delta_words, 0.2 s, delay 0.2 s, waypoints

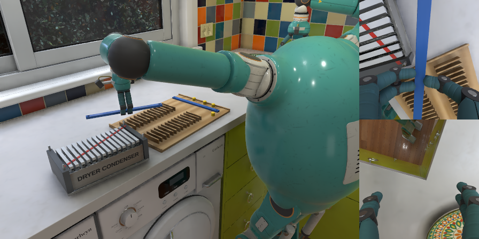R 517 324 1287, -1 100 0, -90 -1 43, 126, tips 0 -75 146, 12 74 147, -12 74 147. L -202 409 890, 0 100 0, -33 0 94, 10, tips 0 15 129, 12 -13 130, -12 -13 130. Base. Camera 525, -1 45 89, 100 3 0

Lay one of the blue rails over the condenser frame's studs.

R right 0 tipaway 0 L left 30 near 33 ccw 9 close 10t500489493i500510495m500510495 B500500500
